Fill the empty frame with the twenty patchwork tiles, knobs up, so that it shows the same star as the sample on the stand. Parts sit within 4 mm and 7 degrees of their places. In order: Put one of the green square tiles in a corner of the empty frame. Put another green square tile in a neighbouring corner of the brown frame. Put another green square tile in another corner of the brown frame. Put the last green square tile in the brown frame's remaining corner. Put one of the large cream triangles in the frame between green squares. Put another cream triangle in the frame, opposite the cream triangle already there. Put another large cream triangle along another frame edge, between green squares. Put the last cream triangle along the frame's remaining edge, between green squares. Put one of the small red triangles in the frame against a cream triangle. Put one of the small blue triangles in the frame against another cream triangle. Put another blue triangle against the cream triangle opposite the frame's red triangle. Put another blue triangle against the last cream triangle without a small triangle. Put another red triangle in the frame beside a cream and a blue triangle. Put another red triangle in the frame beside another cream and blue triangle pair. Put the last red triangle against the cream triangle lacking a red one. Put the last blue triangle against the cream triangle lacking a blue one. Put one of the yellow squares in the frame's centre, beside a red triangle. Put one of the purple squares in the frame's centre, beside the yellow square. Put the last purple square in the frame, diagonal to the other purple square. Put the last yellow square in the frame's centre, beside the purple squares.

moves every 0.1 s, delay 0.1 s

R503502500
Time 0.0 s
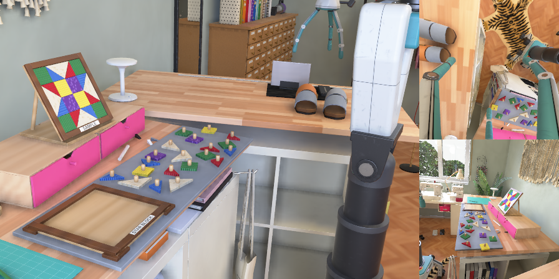C521 R607567652499600500448499415175t500404700i583548700m417548700e693505607

B501503501
B504512504
B508525507
B511538510
B514549513
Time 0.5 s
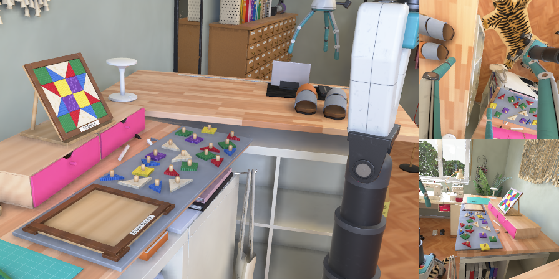C521 R601567649499600499449499414175t500404700i583548700m417548700e688505605

B516557516
B517561517
B517563519
B517562518
B517557516
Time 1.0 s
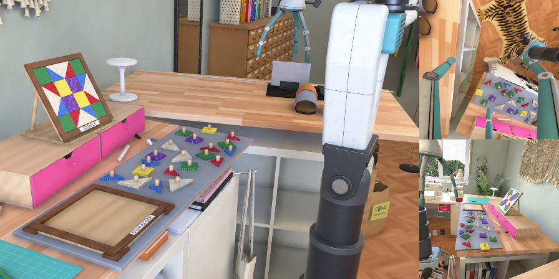C521 R568566625499600500455499411175t500404700i583548700m417548700e657506590

B515550514
B514542512
B511532509
B508519505
R505499498500500501500
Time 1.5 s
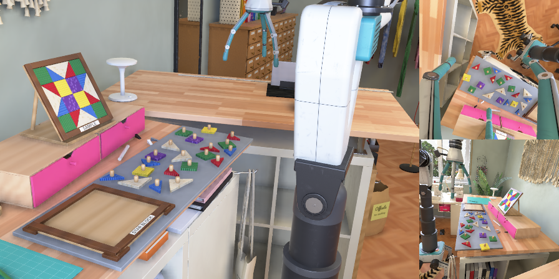C521 R540568607500600500459500409175t500404700i583548700m417548700e631507575

hold
R512492487
hold
hold
hold
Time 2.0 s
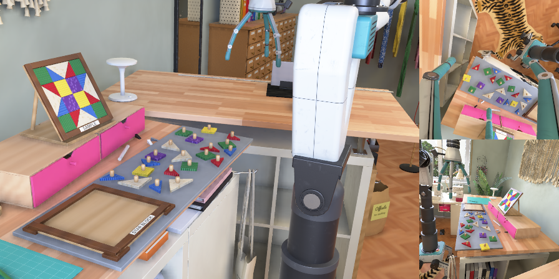C521 R544567607499600500459499409175t500404700i583548700m417548700e633505571

hold
hold
hold
hold
R501505497t500503500i497499500m503499500
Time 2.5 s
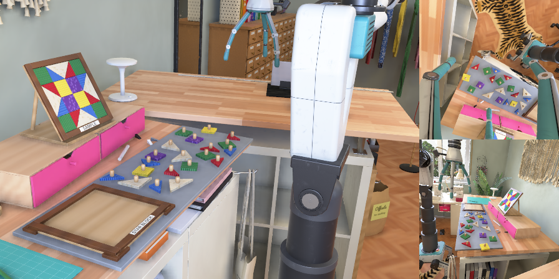C521 R543567606499600500459499409175t500404700i583548700m417548700e633505572

R502509496t500509500i492496500m508496500
R502522496t500512500i490494500m510494500
R501534497t500511500i491494500m509494500
R500546498t500511500i491494500m509494500
R500553499t500511500i491495500m509495500
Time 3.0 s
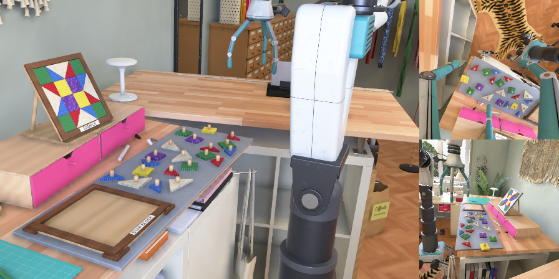C521 R544575606499600500459499409150t500419700i571541700m429541700e633504571

R501557498t500511500i490495500m510495500
R501559497t500511500i490495500m510495500
R500559497t500511500i490494500m510494500
R499559497t500511500i491494500m510494500
R496560495501501500500t500511500i490494500m510494500
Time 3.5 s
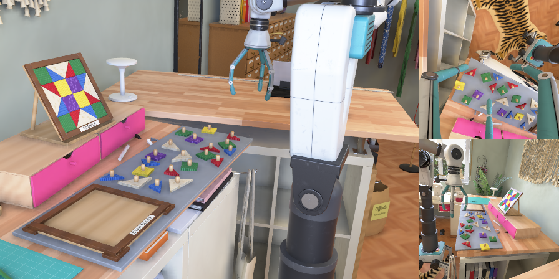C521 R543597606499600499459499409113t500438700i555532700m445532700e632505572

R492559492t500511500i490494500m510494500
R486556488501502500500t500511500i490494500m510494500
R481550484501502500500t500512500i490494500m510494500
R477537482501503500500t500512500i490494500m510494500
R474524480500504500500t500512500i489494500m511494500
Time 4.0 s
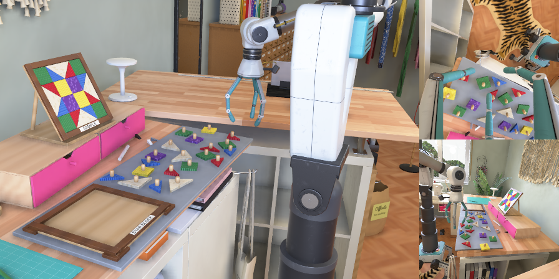C521 R539619603500600500457500410075t500457700i539522700m462522700e625511578

R473512480500504500500t500512500i489494500m511494500
R472505479500504500500t500513500i489494500m511494500
R472502479501503500500t500513500i489494500m511494500
R472501479501503500500t500504499i495497499m505497499
R473501480501503500500t500514495i482490494m518489494
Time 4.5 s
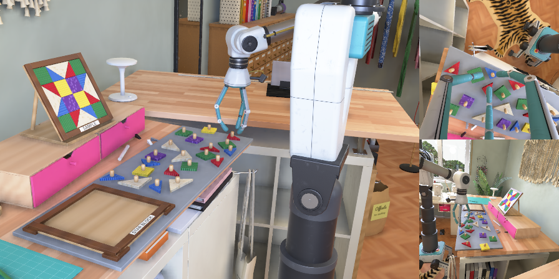C521 R528624595500600500453500412035t500478700i521512700m479512700e618522583

R472502480500504500500t500502500i497498500m503498500
R473505479500504500500t500507499i491495498m508495498
R472508479500504500500t500495503i506503503m494504503
R473511479500504500500
R473513480t500496501m495503502
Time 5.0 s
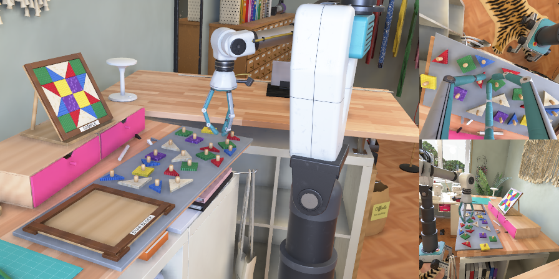C521 R517625588500600500448500414021t500483699i514508699m486508699e609534587

R476513482500503500500t500499500
R479512484
R485509488501502500500
R491506491
R496504495
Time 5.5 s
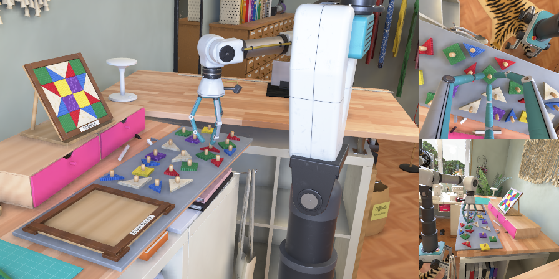C521 R508630582500600500445500416027t500480700i517510700m483510700e600546588

hold
hold
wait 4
R502500496
hold
hold
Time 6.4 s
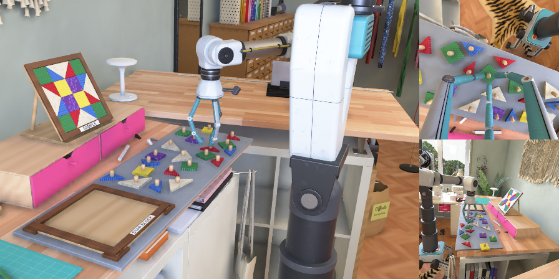C521 R507630582500600500445500416027t500480700i517510700m483510700e599547588

R501501497
hold
hold
hold
R498507499
R496514501
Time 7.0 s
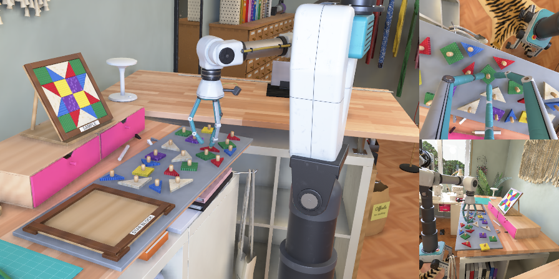C521 R508630582500600500445500416027t500480700i517510700m483510700e600547588

R496520501
R498522500t500503500i497499500m502498500
R500520498t500505500i495498500m504497500
R501515498t500505500i495497500m504497500
R501510498t500505500i496497500m505498500
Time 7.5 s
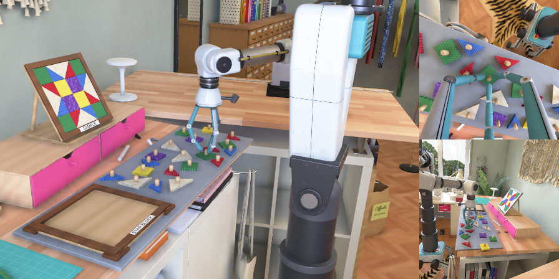C521 R507637582500600500445500416019t500484700i514508700m486508700e598550588

R500505498500500500500t500502499i498499499m502499499
Rt500507498i491495497m509495497
Rt500502500i498499500m502499500
Rt500504499i494497498m506497498
Rt500512495i485491493m516491493
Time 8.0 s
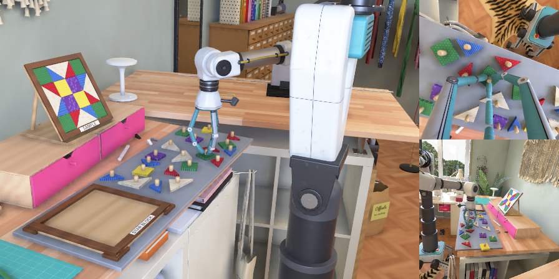C521 R507639582500600500445500416010t500489699i510506699m490506699e598551588

Rt500518492i478487489m522487489
Rt500515494i480489491m520488491
R501500498i479488490m521487490
R501496498t500515494i478487489m522486489
R501491498
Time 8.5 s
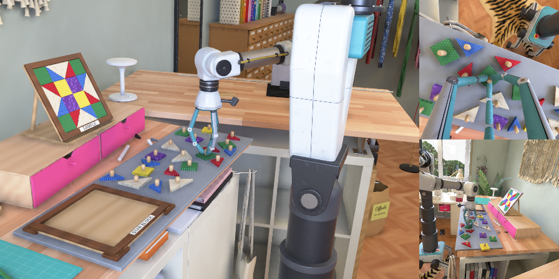C521 R507639582500600500445500416007t500491698i508505698m491506698e598551588

R499479497m523486489
R497470493t500516494
R489470483500498500500e487500502
R480477471500497500500i477487489m524486488e477509502
R470487457500495499500
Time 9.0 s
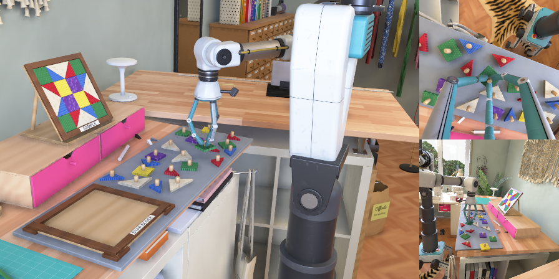C521 R505630580500600500446500416007t500491698i508505698m491505698e598549588

R462494448500494499500
R458498441500494499500
R456500438500494500500
R456501437500494500500
R456501438500493500500
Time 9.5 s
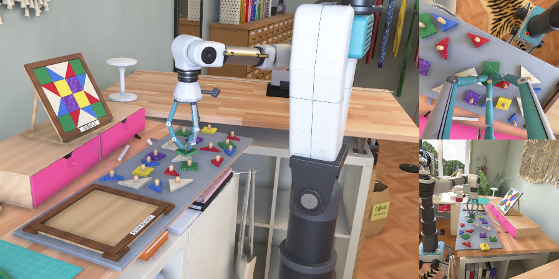C521 R490628560500600500452500412007t500491698i508505698m491505698e579561587

R456501438500493500500
R456501438500493500500
R456500438500493500500e442508480
R456501438500493500500e443499480
R456500438501493501500e444494479
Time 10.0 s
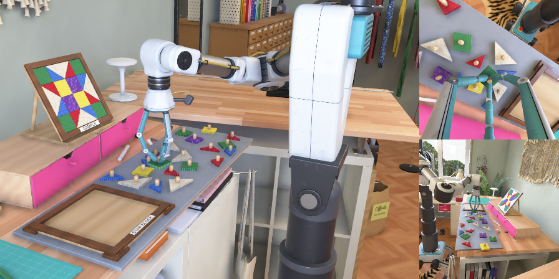C521 R472628536501600499461500408007t500491698i508505698m491505698e552572578

R457501438500493501500e445488478
R457501438500494501500e448488476
R457500439500494500500
R456500439500494500500
R456500438500493501500i477488489m523485488
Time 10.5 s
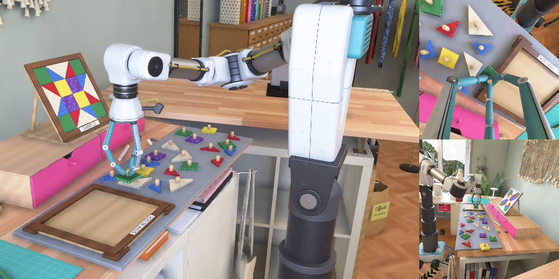C521 R454628513501600500469500405007t500491698i508505698m491505698e527570566

R456501438500493501500
R457501438500493501500
R457501439500493501500
R457501439500494501500
R459503442500494501500
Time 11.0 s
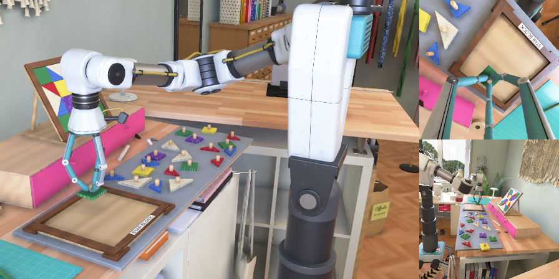C521 R436628489501600500478500402007t500491698i508505698m491505698e507569546

R463506447500494501500
R472511460
R483516473500497501500
R492517485
R497514493
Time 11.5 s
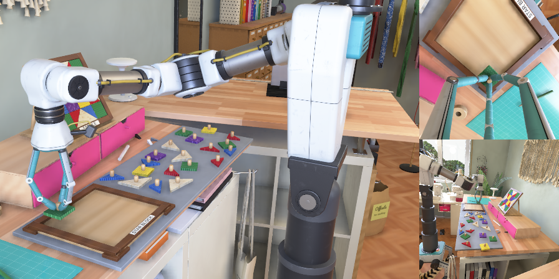C521 R424631472500600500484500401007t500491698i508505698m491505698e495567526

hold
R500505499
hold
Rm524486488
hold
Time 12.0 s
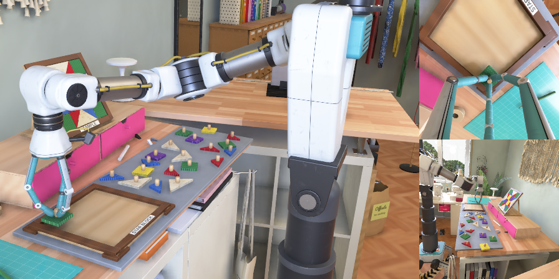C521 R423634472500600500485500401007t500491698i508505698m491505698e496568525

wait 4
R501501499
hold
hold
R500501500
R498501502500499499500
R498504503
R498506502
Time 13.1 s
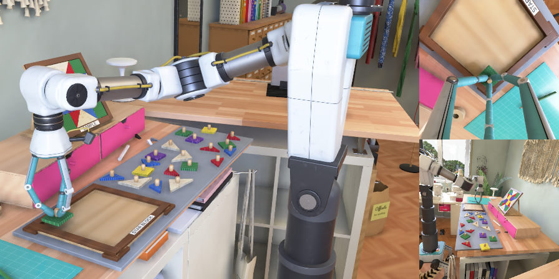C521 R423634472500600500485500401007t500491698i508505698m491505698e496568525

R500509500
R500510499
R500509499
R498507498
R498506497
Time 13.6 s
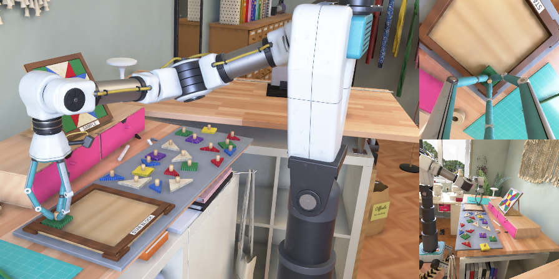C521 R422637473501600500486500401007t500491698i508505698m491505698e496569524

R498505497
hold
R499503498
Ri476488489m525486488
hold
hold
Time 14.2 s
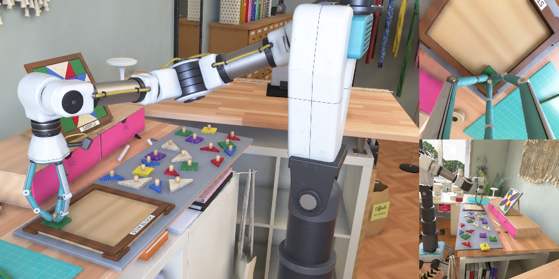C521 R421638473501600500486500401007t500491698i508505698m492505698e495569523

R501500499
hold
hold
hold
R501501498t500510497i485492494m516491493
R501503498t500502499i497499499m503498499
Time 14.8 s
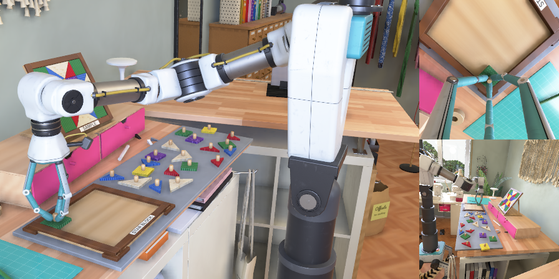C521 R421638473501600500486500401007t500491698i508505698m492505698e496569524

Rt500499500i501500500m499500500
Rt500499500i501501500m499501500
R501503498t500498500i501501500m499501500
Rt500498500i502501500m498501500
Rt500494500i505503500m495503500
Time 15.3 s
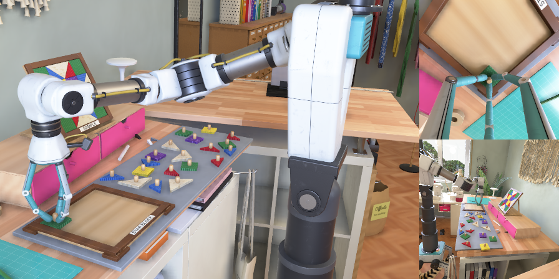C521 R421638473501600500486500401012t500488698i510506698m489507698e496569524

Rt500494501i507504501m493504501
Ri507504501m493504501
Rt500498501i506503501m494503501
Rt500498501m495502501
Rt500497501i503501501
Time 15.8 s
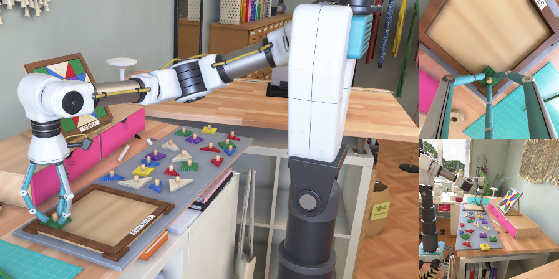C521 R422638473501600500486500401028t500482699i518511699m482511699e496569523

R500500498t500498501i503501501m497502501
R500497498t500503499i495497499m505498499
R501490499t500508498i489494497m511494497
R502479500t500499500i498499500m502499500
R506473506
R515475516
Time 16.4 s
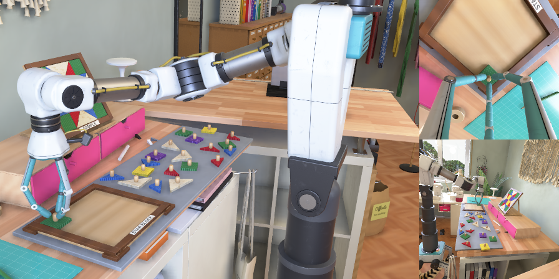C521 R422634473501600500486500401021t500483699i514508699m486509698e495568524

R525482529500499500500
R536490541
R543496549
R547499553501499500500
R548500554
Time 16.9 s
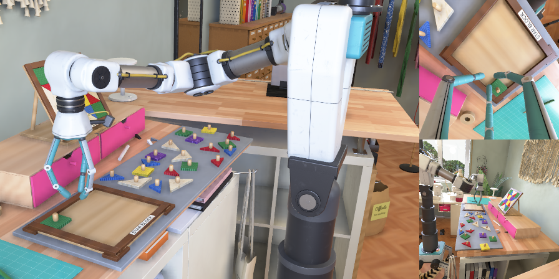C521 R433628487500600499487499401027t500480699i517510699m483510699e502569539

R548501554501499499500
R548501554
R548501554500499499500e557494557
R548501554500499499500e560490555
R548501554
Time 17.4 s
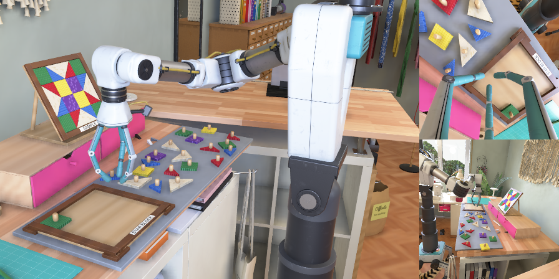C521 R452628509499600500488500401027t500480699i517510699m483510699e520571560

R549501554501498499500
R548500554
R548500554
R548501554500499499500
R548501554
